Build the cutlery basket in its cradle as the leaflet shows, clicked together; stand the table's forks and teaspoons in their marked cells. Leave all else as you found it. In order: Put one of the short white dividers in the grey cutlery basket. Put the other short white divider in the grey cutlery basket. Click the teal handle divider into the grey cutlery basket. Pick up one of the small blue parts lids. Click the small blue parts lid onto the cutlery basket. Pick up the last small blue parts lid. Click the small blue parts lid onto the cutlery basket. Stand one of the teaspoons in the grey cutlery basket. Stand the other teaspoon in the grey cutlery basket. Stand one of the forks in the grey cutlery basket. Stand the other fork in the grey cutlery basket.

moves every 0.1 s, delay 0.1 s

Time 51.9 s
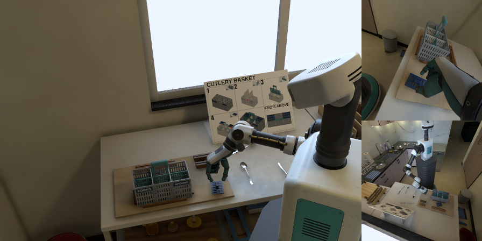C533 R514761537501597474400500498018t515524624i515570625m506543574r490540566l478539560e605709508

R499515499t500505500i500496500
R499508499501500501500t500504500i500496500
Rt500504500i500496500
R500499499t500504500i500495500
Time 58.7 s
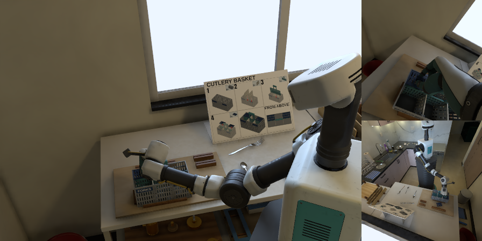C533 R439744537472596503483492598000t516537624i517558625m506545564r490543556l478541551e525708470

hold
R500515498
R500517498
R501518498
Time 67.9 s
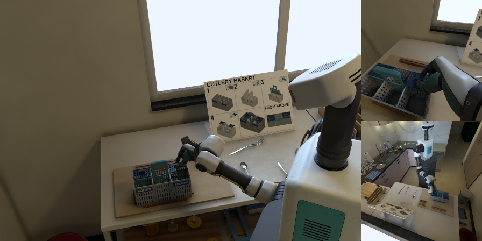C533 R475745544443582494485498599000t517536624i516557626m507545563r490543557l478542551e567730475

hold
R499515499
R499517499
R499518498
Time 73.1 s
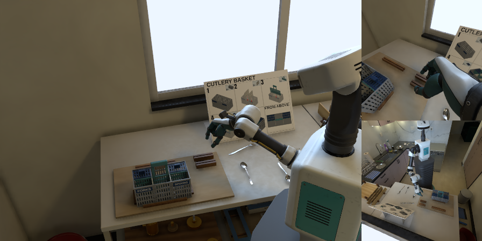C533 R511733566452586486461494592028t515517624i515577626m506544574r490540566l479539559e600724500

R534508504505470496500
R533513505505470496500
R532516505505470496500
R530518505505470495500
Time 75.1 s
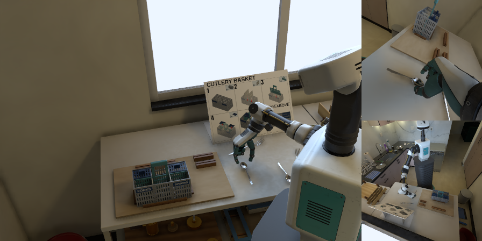C533 R546767570505597475401500483025t515520624i515575626m506544574r490540566l479539559e605707521

R500514500500500500500t500504500i500493500
R500508499t500504500i500493500
Rt500504500i500493500
Rt500504500i500493500
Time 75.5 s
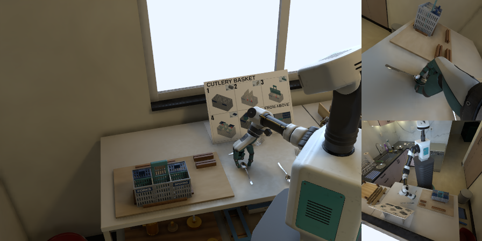C533 R546773571504597474401500483017t515524624i515568626m506544574r490540566l479539559e601708520

Rt500505500i501493500
R501498499t500504499i501493498
Rt501511497i502487496m500500497r500500497l500500498
Rt502519494i503481493
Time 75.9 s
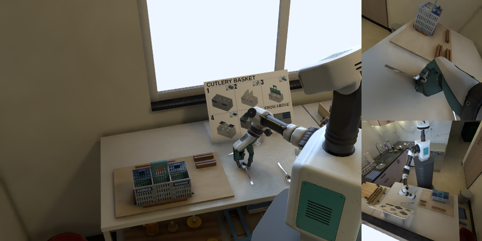C533 R546773571505597475401500483015t515525625i515564626m506544574r490540566l479539559e601708520

Rt501515496i501488496m500500497r500500497l501500497
Rt501509498i501492498m500500497r500500497
Rm500500497r500500497l501501498
Rm500500497r500500497l500500498
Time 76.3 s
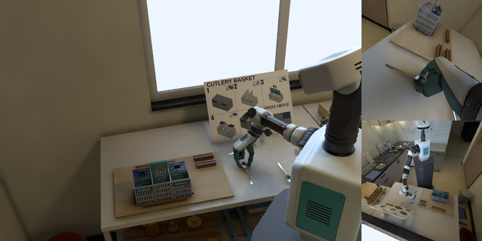C533 R546773571505597475401500483014t515526624i515564626m506544570r490540562l479539556e601708520

Rt500508498i501491497m500500497r500500497l500500498
hold
Rm500500497r500501497l500501498
hold
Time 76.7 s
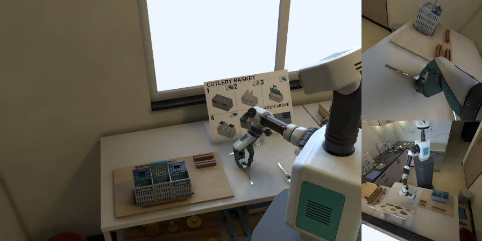C533 R546773571505597475401500483014t515525624i515564625m506544567r490540559l479540554e601708520

Rt501509498i501492498m500500497l500501498
hold
Rm500501498r499501499l500501499
hold
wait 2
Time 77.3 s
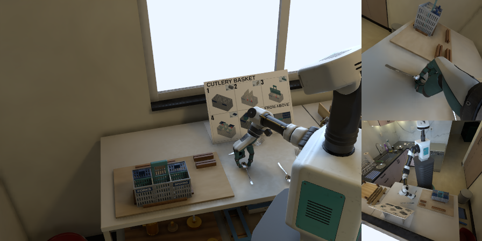C533 R546773571505597475401500483015t515525624i515564625m506545562r490542556l478542551e601708520

hold
hold
R500497498
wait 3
R495486495502497502500
R488473491504494504500
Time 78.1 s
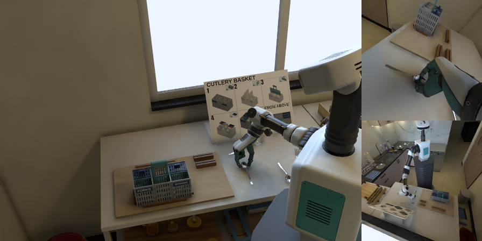C533 R546772570505597475402500483015t515525624i515564625m506545562r490542556l478542551e601708520

R477463484507489507500
R468460478510486510500
R462457475512483512500
R462458475512483513500t500510498i501491498r500501499
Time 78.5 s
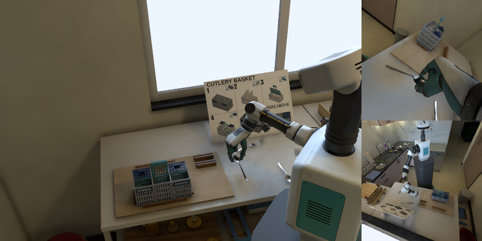C533 R535757564497599487406492466015t515525624i515564625m506545562r490542556l478542551e606709519

R462459475512483513500t501512497i502489497
R461459474513484514500t501514497i502487496
R460460473514484515500t501515496i502485495
R460462473515484516500t501513497i502487496r500501500
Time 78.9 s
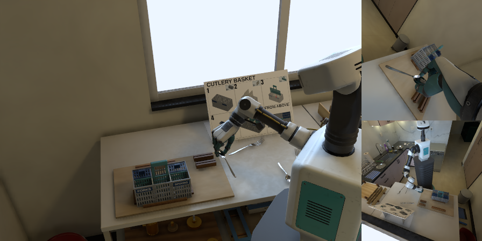C533 R518740555479598504420485442014t515526624i515564625m506545562r490543556l478542551e603711517

R460464472515485516500t501515496i502486495
R459465471516485517500t502517496i503484495
R459467471517486518500t501515497i502486496
R458469470517486519500t501517496i502484495
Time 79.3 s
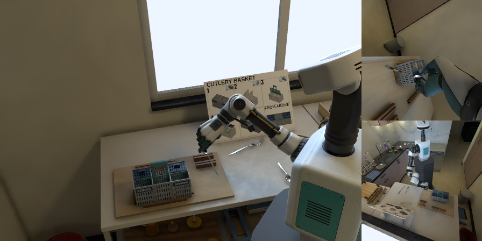C533 R499726544454587518439484422014t515526624i515564625m506545562r490543556l478542551e593715513

R458472469518487520500t502518495i503482494
R457474470518488520500t501516496i503483495
R457480477518490520500t501514496i502485495
R458486486516491519500t501509498i501491498l500500499
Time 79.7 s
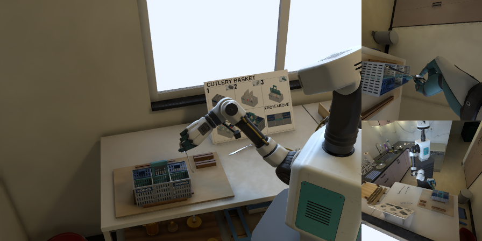C533 R480714533429564528458492409014t515526624i516564626m506545562r490543556l478542551e578720502

R467496495512494514500t501511497i502489497
R479502502507497508500t500508498i501492498
R490503502503499504500
R497500500
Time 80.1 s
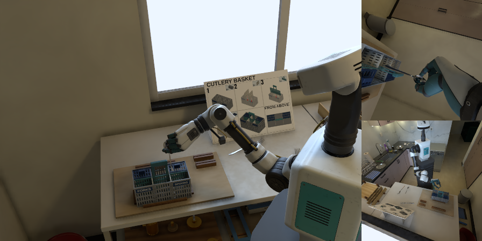C533 R467712533417547530466500406014t515526624i515564626m506545562r490543556l478542550e568721495

Rl500500501
hold
hold
hold
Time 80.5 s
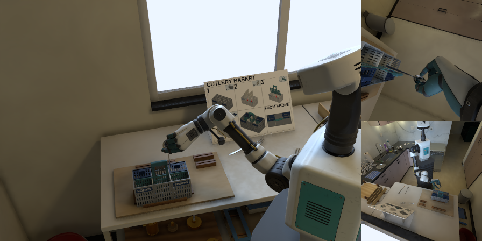C533 R467712533417546530466500406014t515525624i515564626m506545562r490543556l478542551e568721495

R512504497500500501500
R523512496500500502500
R523523496499500502500t501509498i502490497l501500500
R513530496i501491498
R503535497
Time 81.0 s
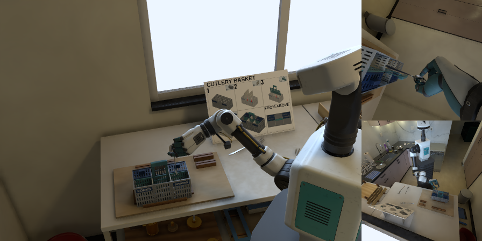C533 R473718532416544530466499406014t515525624i515564626m506545562r490543556l478542551e577724495

R496536497i501492498
R494536498
R494535498
R496529499
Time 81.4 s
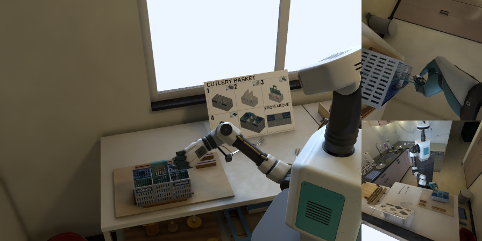C533 R473733531416544530466498406014t515526624i515564626m506545562r490543556l478542551e580727491

R497522498
R498511499
hold
hold
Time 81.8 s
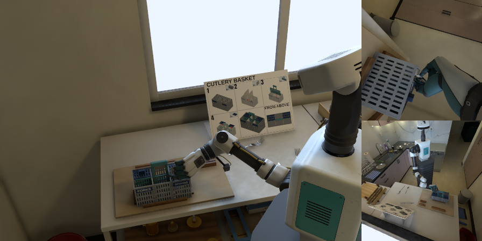C533 R472743531415544530466498406014t515526624i515565626m506545562r490543556l478542551e579727489

hold
Rt501504499i501495499
R501499499t499500500i500499500
R501498498t500498500i500502500
Rt500496500i500504500
Rt501490500i500513499m500500502r500499502l500499501
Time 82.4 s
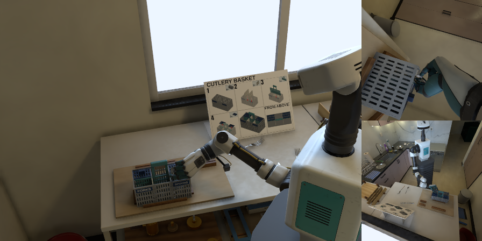C533 R472743531416544530466498406017t514524624i515566626m506545562r490543556l478542551e579727489

Rt501489500i500514499m500498507r500498506l500500503
Rt500494500i500510500m500498507r500499504l500499503
Rt500498500i500503500m500499507r500497504l501498506
Rm500500505r500498504
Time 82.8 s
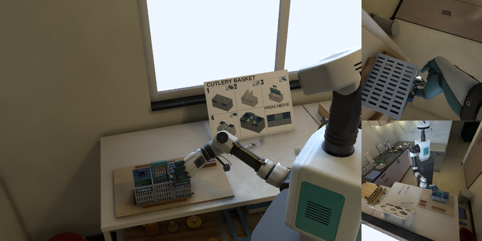C533 R472743531416544530466498406033t515514624i515580625m506543569r490542561l478541554e579727489

Rm500500504r500499505l500500503
Rr500500502l500500502
R501498499r500500502
Rr500500501
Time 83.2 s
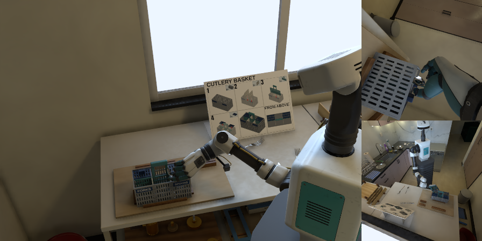C533 R472743531416544530466498406032t515514624i515579625m506543574r490540565l478539559e579727489

R501498499
R507493497
R516485493
R530481495499502499500
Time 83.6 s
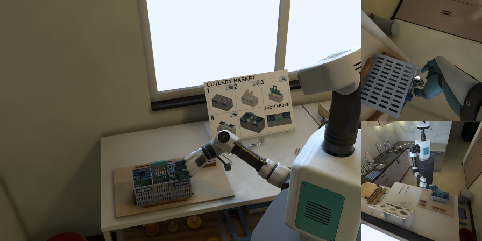C533 R474742531416545530466498406032t515514624i515579625m506543574r490540566l478539559e580727489

R545480502497505498500
R551483507493511496500
R547487508487518493500
R537491505483524491500
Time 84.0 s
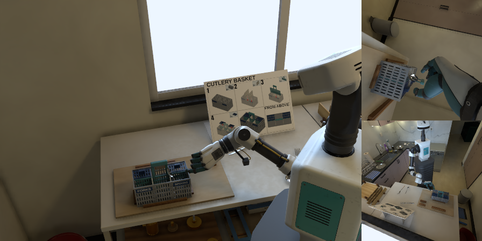C533 R492735532422551536455493411032t515514624i515579625m506543574r490540566l478539559e599728492

R528493504482526490500
R523495503482526490500
R521497504482526489500
R521498505482526489500
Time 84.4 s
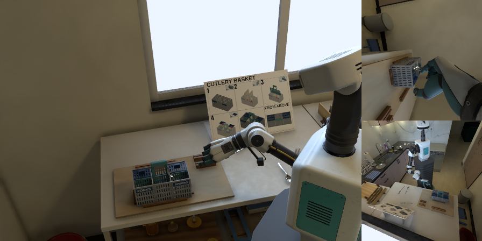C533 R506733534445571544425481436032t515514624i515579625m506543574r490540566l478539559e612727491

R522497506482526489500
R522497505482526490500
R522497505482527491500
R523499505483528492500
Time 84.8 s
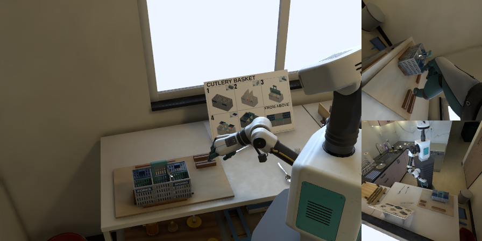C533 R516733536473588538405482474032t515514624i515579625m506543574r490540566l478539559e613727489

R524500506484528493500
R525501506484528496500
R525502506485529498500
R526504505487530500500
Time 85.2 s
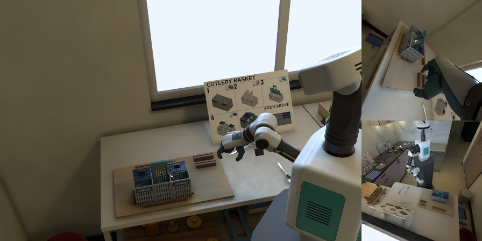C533 R528734538492597523402488518032t515514624i515579625m506543574r490540566l478539559e617725491

R527505505489531503500
R527506504491531505500
R527507503492531506500
R528508503493532507500
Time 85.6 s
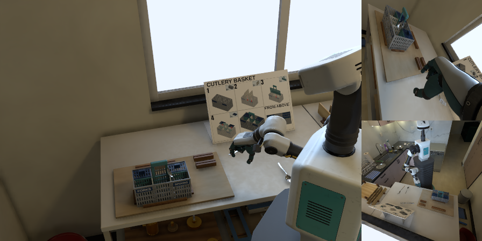C533 R539737540494599510421489560032t515514624i515579625m506543574r490540566l478539559e629721491

R527508503495531507500
R527508503495531507500
R527508503495532508500
R527508503495532508500
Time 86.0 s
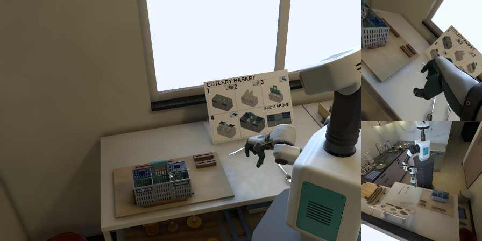C533 R551741541487599506456488589032t515514624i515579625m506543574r490540566l478539559e640716488

R527509503496532508500
R527509502497532508500
R526509502497532509500
R526510502498532509500
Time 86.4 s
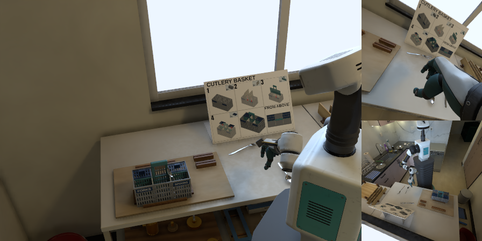C533 R563745542478597509502491600032t515514624i515579625m506543574r490540566l478539559e646713483

R525511502499531509500
R524512501501531509500
R522512500503532508500
R521514499505532508500
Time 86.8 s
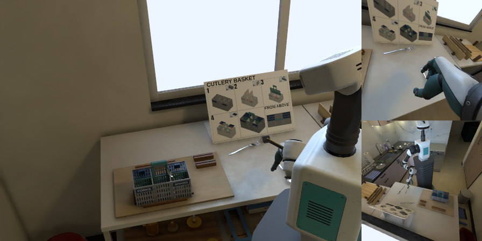C533 R574750544471593521546494588032t515514624i515579625m506543574r490540566l478539559e648714475

R519515499507531508500
R518516500508531508500
R517516500508531507500
R516515500508530507500
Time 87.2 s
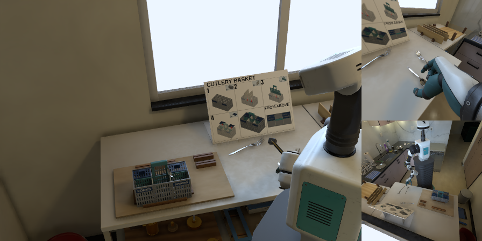C533 R583756544475587543582495558032t515514624i515579625m506543574r490540566l478539559e640722463

R515514500508528507500
R513514500507524506500
R509513500505517504500
R504509500502510502500
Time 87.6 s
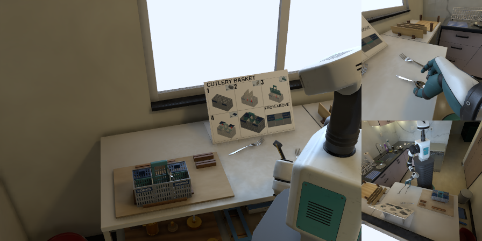C533 R590762545487579559597499523032t515514624i515579625m506543574r490540566l478539559e632726459

hold
hold
hold
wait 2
R497499501
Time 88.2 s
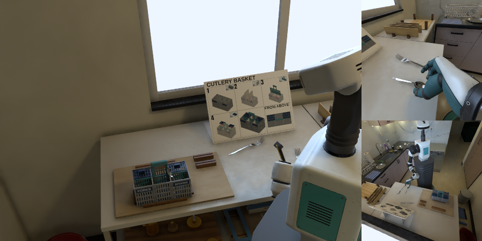C533 R591764545489579561598499518032t515514624i515579625m506543574r490540566l478539559e630727459

hold
hold
hold
R498509499t500505500i500495500
R498519498
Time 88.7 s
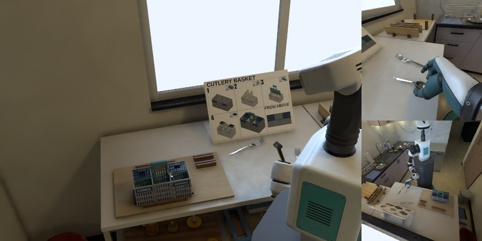C533 R590764545489579561598499518032t515514624i515579625m506543574r490540566l478539559e630727460

R498521498t500505500i500495500
R498517498t500504500i500495500
R498510499500500501500t500504500i500495500
Rt500504500i500495500
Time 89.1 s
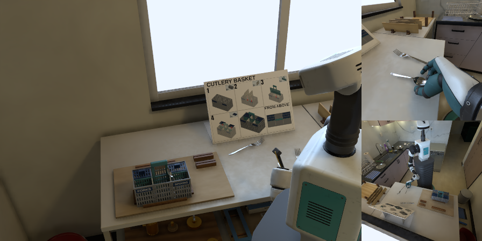C533 R590772545489579561598499518024t515519624i515573625m506543574r490540566l478539559e628728458

Rt500504500i500495500
Ri500495500
Rt499504500i500495500
Rt499504500i500495500
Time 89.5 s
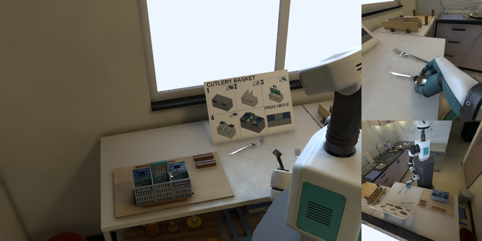C533 R590773545489578561598500518017t516524624i515568626m506543574r490540566l478539559e628728457

Rt499504500i500494500
Ri500496499
Rt500510498i501489497m500500498r500501498l501500499
Rt501517495i502483494m500500497r500500497l501500497
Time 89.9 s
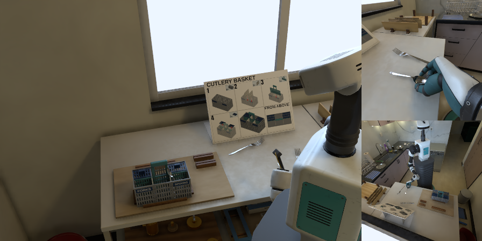C533 R590773545489578561598500518014t516526625i515566626m506543574r490540566l478539559e628728457

Rt501519494i503482494m500500497r500500497
Rt501520494i503481494m500500497r500500497l501500497
Rm500500497r500500497
Rm500500497r500500497l500501498
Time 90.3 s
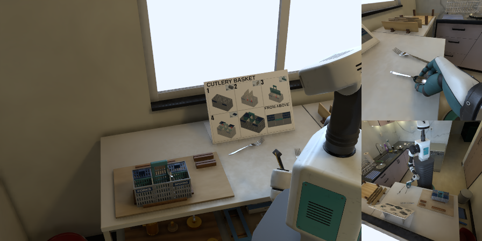C533 R590773545489578561598500518012t516527624i516564625m506543570r490540563l479539556e628728457

Rm500500497r500500497l500500498
hold
Rm500500497r500501497l500501498
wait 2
R495490499498496498500m500501498r500501499l500501499
R488481498496490497500
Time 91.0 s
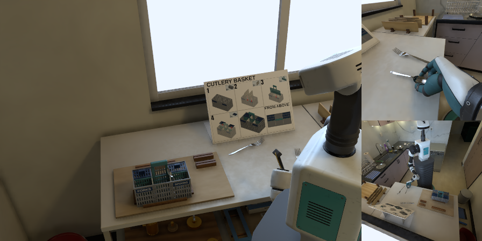C533 R590773545489578561598500518012t516527624i515564625m507543565r490541557l479541552e628728458

R479476498494482496500t501514496i502487496l500501499
R473477498492476494500t500509498i501491498m500501499r499501499
R469478498490472493500
R468478498490472493500r500501499
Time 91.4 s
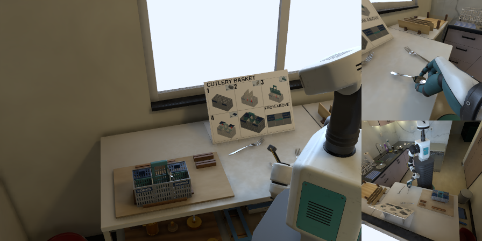C533 R582765544480584550591497541013t515526624i515565626m507545563r490542557l478542551e628728457

R467478498490471493500
R467478497490471493500
R466477497489471493500t501509498
R466478497489471493500
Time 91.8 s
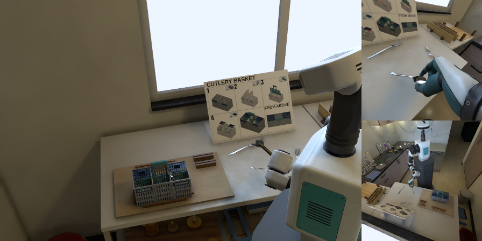C533 R569757542473593527567498574014t515526624i515565626m507545562r490543556l478542551e626729460

R466478498490471493500
R466479498490471493500
R466479497490471493500
R466478496491471493500
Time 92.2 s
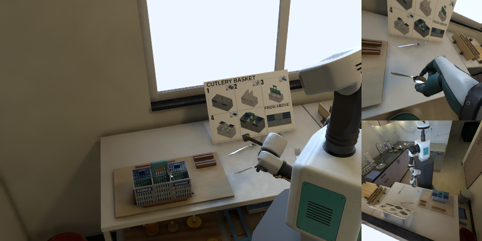C533 R555748540477597501531507595014t515526624i515565626m507545562r490543556l478542551e617731471

R466477496494471493500
R465477495497470494500
R466477494501470495500
R468477493505469497500
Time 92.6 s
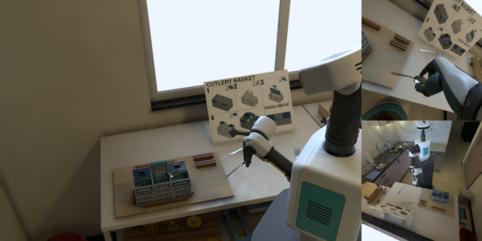C533 R542739539490598484490515598014t515526624i515565626m507545562r490543556l478542551e602732480

R470478492508470498500
R471478492510470499500
R472478492510471499500
R472478492510471499500
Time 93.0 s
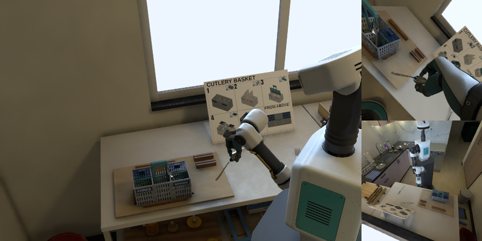C533 R529730537500600492449507586014t515526624i515565626m507545562r490543556l478542551e586732478

R472478491510471499500
R472478491511471499500
R472479492511471500500
R472479492511470500500
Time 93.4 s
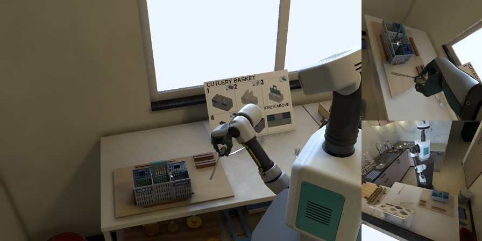C533 R517722534502600507419497558014t515526624i515565626m507545562r490543556l478542551e573729476

R473481493511471500500t501511498i502488497
R472483493511471500500t500513497i502486496
R472486494511471501500t501515496i503485495
R472488495512471502500t501517495i503483494
